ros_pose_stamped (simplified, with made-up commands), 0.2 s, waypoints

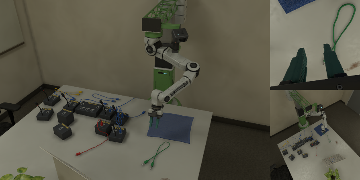R 801 132 139, 36 -3 -93, 6 100 0, 34. Base. Camera 2214 506 1314, -81 -29 -51, -32 95 -3
pose: {position: {x: 0.8009, y: 0.1315, z: 0.1387}, orientation: {x: 0.031, y: 0.982, z: -0.008, w: 0.185}}
gripper: {position: 0.0340}
base: {forward: 0.0000, left: 0.0000, turn_left: 0.000}

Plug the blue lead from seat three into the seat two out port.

pose: {position: {x: 0.7519, y: 0.0993, z: 0.1277}, orientation: {x: 0.023, y: 0.998, z: -0.001, w: 0.053}}
base: {forward: 0.0000, left: -0.0001, turn_left: 0.000}
